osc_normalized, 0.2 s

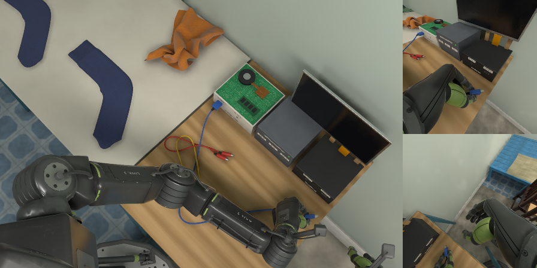R 693 -3 178, 7 63 -78, 73 -56 -39, 26, tips 15 26 124, 21 67 125, 4 67 126, -12 68 122, -28 70 109. L 627 134 45, 58 -5 -81, 4 -100 9, 2, tips 13 -31 125, 17 -51 126, 6 -45 66, -10 -42 58, -22 -41 53. Base. Camera 301 -54 1294, 6 35 -93, 98 -17 0

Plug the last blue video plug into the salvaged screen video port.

[0.000, 0.000, 0.000, 0.000, 0.000, 0.000, 0.46, 0.000, 0.000, 0.000, 0.000, 0.000, 0.000, 0.000, 0.000, 0.000, 0.000, 0.000, 0.000, 0.000, 0.000, 0.000, -0.004, -0.002, -0.074, 0.086, -0.005, -0.040, 1.00, 0.000, 0.000, 0.000, 0.000, 0.000, 0.000, 0.000, 0.000, 0.000, 0.000, 0.000, 0.000, 0.000, 0.000, 0.000, 0.000, 0.000, 0.000]
